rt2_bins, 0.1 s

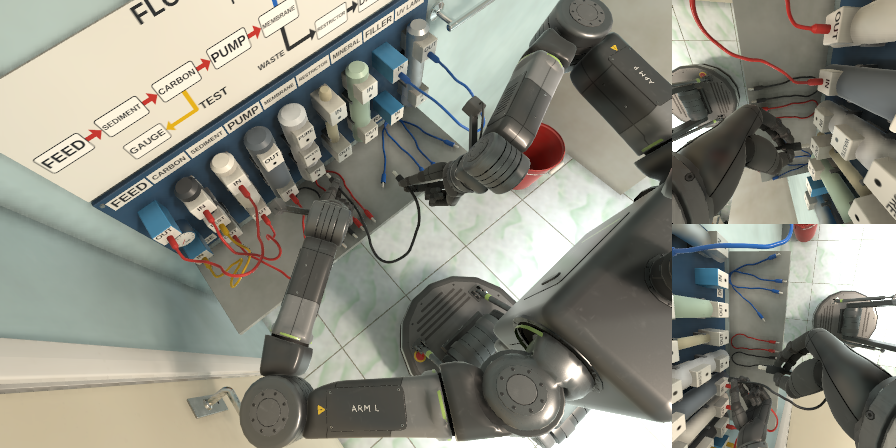R 369 55 299, 64 56 -52, -13 -59 -80, 6, tips 16 35 124, 24 57 125, 6 56 125, -10 43 56, -22 42 50. L 503 149 222, 59 -73 -33, 8 -35 93, 6, tips 15 -35 124, 24 -56 126, 6 -57 125, -10 -43 56, -22 -42 51. Base. Camera 151 338 972, 35 -16 -92, -64 -76 -11

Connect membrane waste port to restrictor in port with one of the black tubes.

0 143 127 128 128 128 128 255 128 128 128 128 128 128 128 128 128 128 128 128 128 128 128 135 128 127 128 128 128 255 128 128 128 128 128 128 128 128 128 128 128 128 128 128 128 128 128 128
